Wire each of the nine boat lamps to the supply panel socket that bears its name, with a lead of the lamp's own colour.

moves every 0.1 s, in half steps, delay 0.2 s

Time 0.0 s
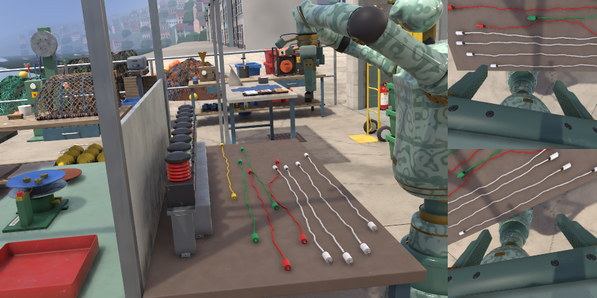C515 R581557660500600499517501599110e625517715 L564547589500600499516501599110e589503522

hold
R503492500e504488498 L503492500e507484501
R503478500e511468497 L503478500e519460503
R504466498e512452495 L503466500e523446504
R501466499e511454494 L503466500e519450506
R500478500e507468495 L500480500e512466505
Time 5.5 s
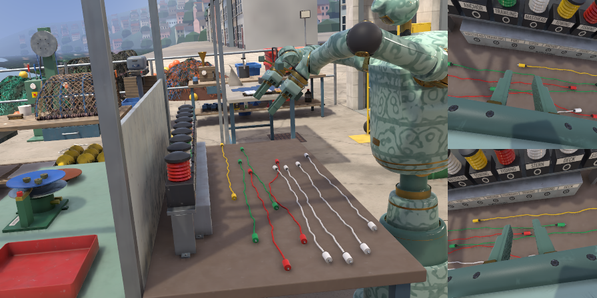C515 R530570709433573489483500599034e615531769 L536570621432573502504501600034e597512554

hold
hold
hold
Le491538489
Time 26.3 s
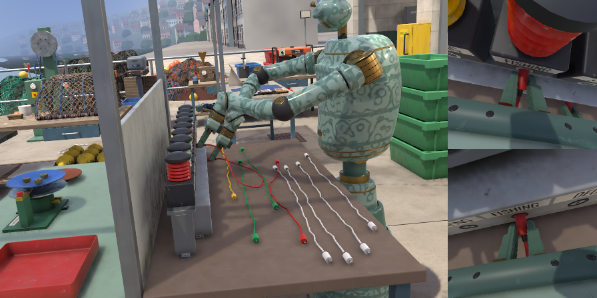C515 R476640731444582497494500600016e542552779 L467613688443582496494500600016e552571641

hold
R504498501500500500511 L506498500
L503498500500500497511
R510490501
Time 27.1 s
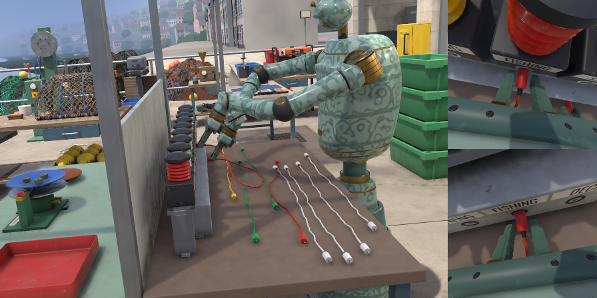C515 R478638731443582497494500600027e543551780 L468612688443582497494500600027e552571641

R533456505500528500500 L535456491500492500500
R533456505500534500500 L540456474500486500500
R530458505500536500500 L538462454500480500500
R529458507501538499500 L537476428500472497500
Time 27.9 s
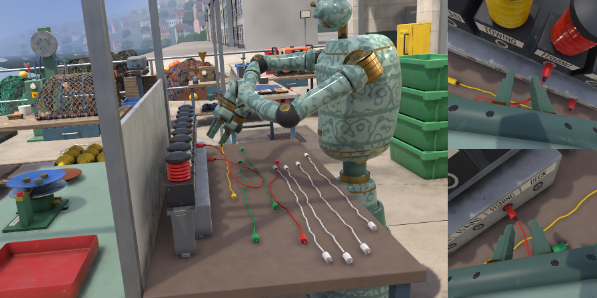C515 R490621734446582520536500593027e541538780 L480601674445582485473500596027e554576628

R525474517501538499500 L529506389499464499500e527520449
R521480521500538500500 L528506391499464499500e528516450
R517484526500538500500 L529504389499464499500e527514452
R514488529501538499500 L530504391500464500500e528512453
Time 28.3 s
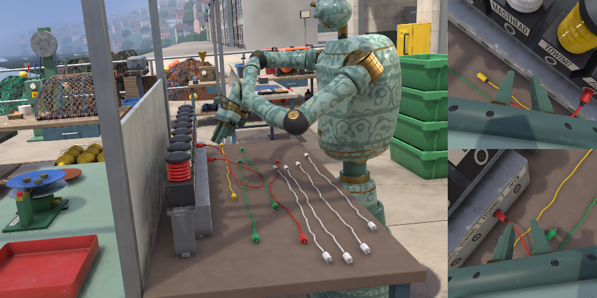C515 R496614737455582535562500579027e541533777 L486601650451582471449500586027e559580616

R514488529501538499500 L530504391500462500500e530510454
R517488529500538500500 L530504391499462499500e529506456
R517490529500538500500 L532504392499464499500
R516490530500538500500 L531504393499464499500
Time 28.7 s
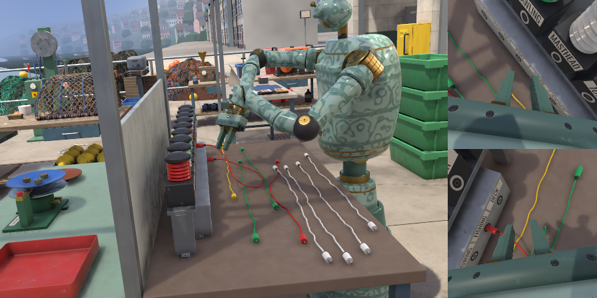C515 R499611742467582547581500558027e541532776 L492602627460582459428500570027e566582605

R516488527500538500500 L531504393499464499500
R516488527500538500500 L531502396500466500500
R517488526501538499500 L532504395500466500500
R517488526501538499500 L532504395500464500500
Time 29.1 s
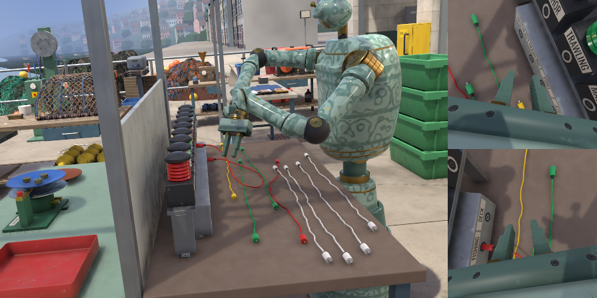C515 R503609749481582554595501532027e541531777 L499603604473582449412500548027e572583596

R517488526500538500500 L531502396500464500500
R514490523500534500500 L529502398499466499500
R512492519500528500500 L531502399499466499500e518478468
R509494514500520500500 L529502410500470500500
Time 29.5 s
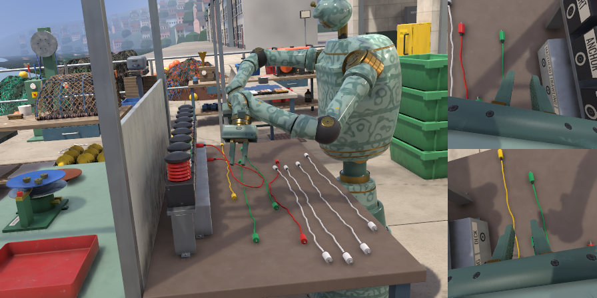C515 R506607754498582557600500504027e542531779 L506604581487582444403500523027e578581588

R508496509500514500500 L522500424500474500500
L517500445500482500500
L511500467499488501500
L506500484
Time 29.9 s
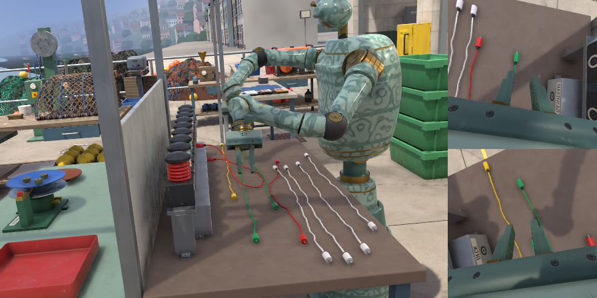C515 R508605757506582556599500488027e542530781 L511605563499582443400501503027e581577582

hold
hold
L501498501
B500501500
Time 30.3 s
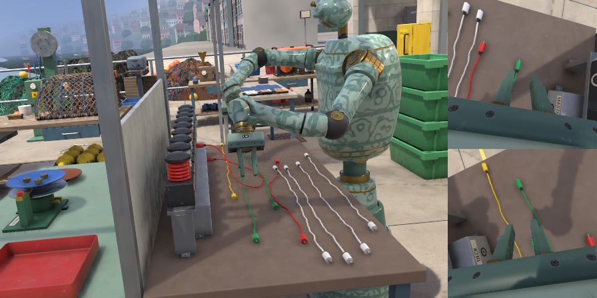C515 R509605758508582556599500486027e542531781 L513605556503582443400500495027e582576581

B500508500
B500520499
B501531499
B501535499
B501530499
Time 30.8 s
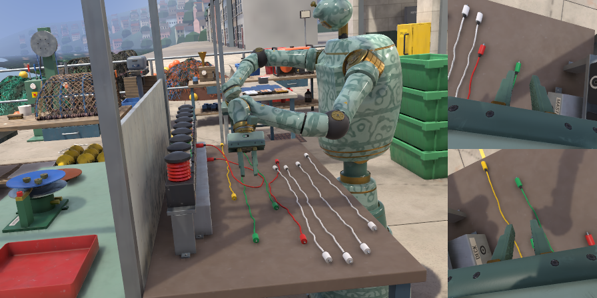C515 R509606755508583556599500486027e543531777 L513604553503581442400500495027e582576577

B500518499
hold
hold
hold
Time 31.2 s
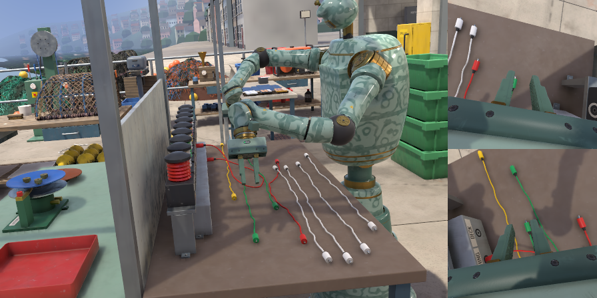C515 R509605741508582557599500486027e543530765 L513605539503582443400500495027e582576565

hold
hold
hold
hold
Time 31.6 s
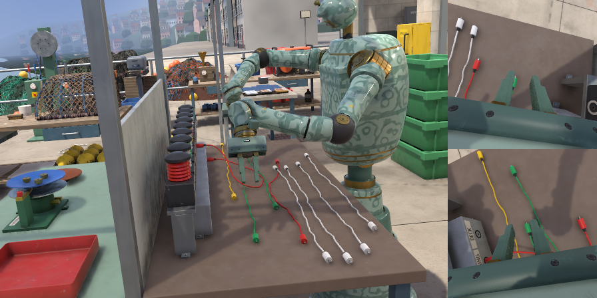C515 R509605742508582556599500486027e543531765 L513605541503582443400500496027e582576565

hold
hold
R500510500 L501510499
R501524501 L501524501
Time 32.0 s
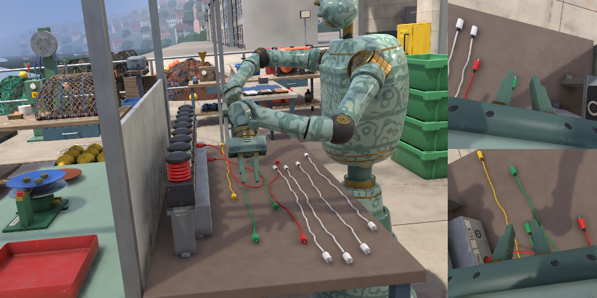C515 R509605742508582556599500486027e543531765 L513605541503582442400500495027e582576565

R500542500 L501544501
R501560499 L501560501
R500576500 L503578500
R500586500 L501586501
